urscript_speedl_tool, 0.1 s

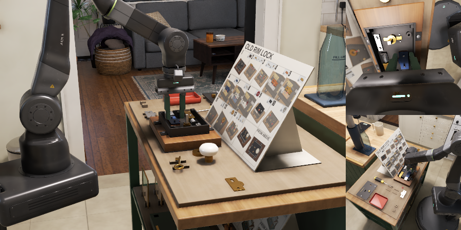R -4 457 1383, 0 100 0, -98 0 -22, 33. Base. Camera 542, -1 31 95, 100 2 0

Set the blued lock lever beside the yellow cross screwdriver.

speedl(in_tool([0.001, 0.000, 0.039, 0.00, 0.00, 0.00]), a=5)
rq_move(180)
set_base([0.000, 0.000, 0.00])
